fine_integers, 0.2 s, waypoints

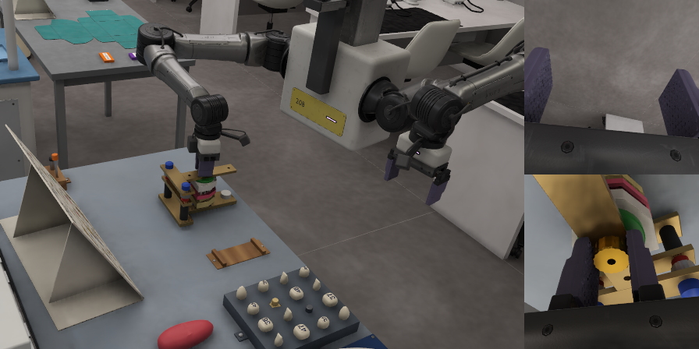R 429 -72 125, 1 0 -100, 43 90 0, 27. L 333 474 346, 0 0 -100, 0 -100 0, 94. Base. Camera 1303 960 948, -62 -58 -52, -73 67 13
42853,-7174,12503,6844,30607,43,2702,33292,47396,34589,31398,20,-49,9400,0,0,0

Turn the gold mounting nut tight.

42786,-7247,12200,7136,30603,100,37,33267,47386,34575,31396,20,-54,9400,-1,-17,-3
